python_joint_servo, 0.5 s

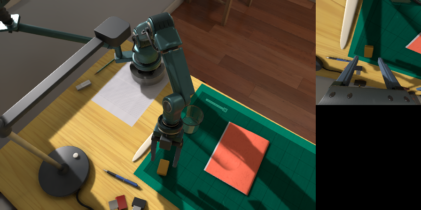R joints -13 37 93 -23 35 55, 407 3 67, 34 -16 -93, 42 91 0, 61. Camera 611 -32 791, -49 5 -87, 15 99 -2
arm.servo_j([-0.230, 0.638, 1.615, -0.407, 0.619, 0.962])
arm.gripper.move(0.061)

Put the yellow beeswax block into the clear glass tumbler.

arm.servo_j([-0.208, 0.769, 1.632, -0.503, 0.480, 1.058])
arm.gripper.move(0.048)
